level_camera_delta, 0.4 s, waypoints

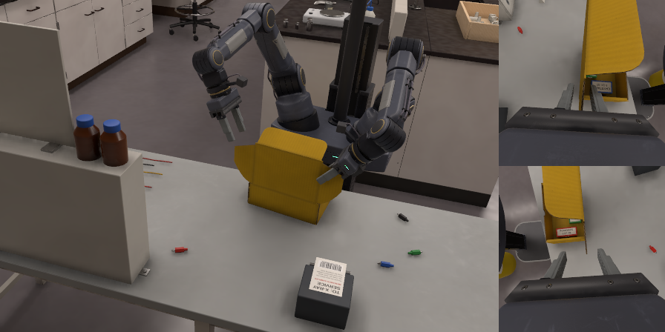R -4 661 1245, 39 90 -18, -43 1 -90, 60. L 248 717 1116, -58 77 28, 43 0 90, 30. Base. Camera 893, 3 53 85, 100 -5 0

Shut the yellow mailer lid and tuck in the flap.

R512553488501500504441 L538496484487500473470 B500500500
